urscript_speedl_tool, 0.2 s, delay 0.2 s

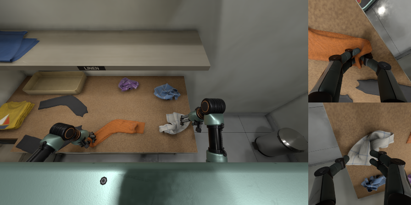R 202 646 261, -17 98 9, -98 -18 9, 49, tips 0 -34 146, 12 32 146, -12 32 146. L -393 743 181, 6 100 7, -68 9 -73, 0, tips 0 7 146, 12 -6 147, -12 -8 147. Base. Head 0 58. Camera 1564, 0 85 53, 100 0 0

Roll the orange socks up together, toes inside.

speedl(in_tool([0.000, 0.000, 0.000, 0.00, 0.00, 0.00]), a=5) # right
rq_move(157) # right
set_thumb([0.000, 0.000, 0.000]) # right
set_index([0.000, 0.000, 0.000]) # right
set_middle([0.000, 0.000, 0.000]) # right
speedl(in_tool([0.001, -0.006, 0.001, 0.00, 0.00, 0.00]), a=5) # left
rq_move(255) # left
set_thumb([0.000, 0.000, 0.000]) # left
set_index([0.000, 0.000, 0.000]) # left
set_middle([0.000, 0.000, 0.000]) # left
set_base([0.000, 0.000, 0.00])
set_head([0.00, 0.00])
